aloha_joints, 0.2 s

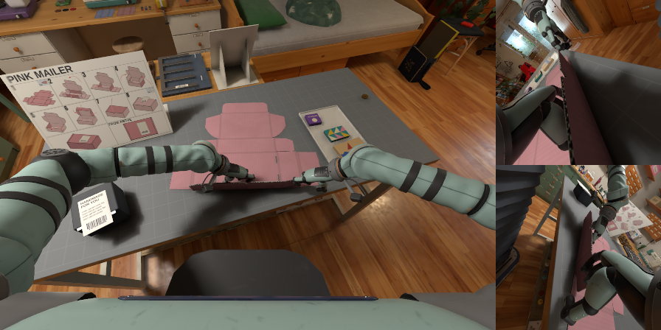R joints 31 63 -55 110 93 -50 -20, 367 -191 48, 0 0 -100, 28 96 0, 32, tips 13 9 91, 13 69 91, 5 36 63. L joints 55 37 -82 90 83 -38 -9, 408 31 1, 1 0 -100, -20 98 0, 32, tips 12 -9 91, 13 -69 91, 5 -37 62. Torso joints 348. Base. Head 0 55. Camera 79 0 626, 55 0 -84, 0 -100 0
[0.968, 0.654, -1.430, 1.563, 1.456, -0.659, -0.152, 0.40, 0.012, -0.009, 0.091, 0.013, -0.069, 0.091, 0.005, -0.037, 0.062, 0.550, 1.096, -0.964, 1.919, 1.627, -0.876, -0.356, 0.39, 0.013, 0.009, 0.091, 0.013, 0.069, 0.091, 0.005, 0.036, 0.063, 0.348, 0.000, 0.000, 0.000, 0.002, 0.959]

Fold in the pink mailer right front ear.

[0.950, 0.643, -1.433, 1.538, 1.457, -0.641, -0.176, 0.40, 0.019, -0.008, 0.091, 0.013, -0.069, 0.093, 0.006, -0.037, 0.063, 0.594, 1.058, -0.966, 1.844, 1.676, -0.901, -0.389, 0.39, 0.012, 0.009, 0.090, 0.013, 0.070, 0.091, 0.005, 0.036, 0.063, 0.347, 0.000, 0.000, 0.000, 0.001, 0.959]
